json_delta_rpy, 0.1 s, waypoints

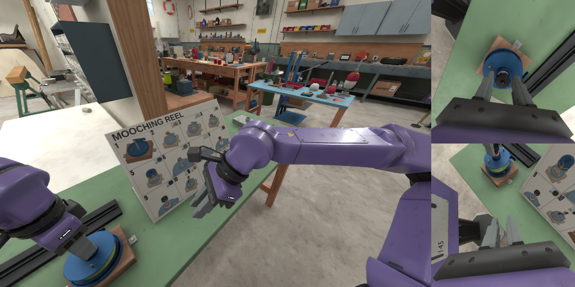R 333 -28 162, -1 58 -81, 100 1 0, 18. L 334 243 115, 0 0 -100, 57 82 0, 40. Base. Camera 135 -22 495, 79 -20 -58, -25 -97 0

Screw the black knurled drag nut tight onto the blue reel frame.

{"right": {"position": {"x": 0.1, "y": -0.3, "z": -0.1}, "rotation": {"roll": 0.4, "pitch": -0.1, "yaw": 0.0}}, "left": {"position": {"x": 0.0, "y": -0.6, "z": 0.9}, "rotation": {"roll": 0.0, "pitch": 0.0, "yaw": 3.7}}}
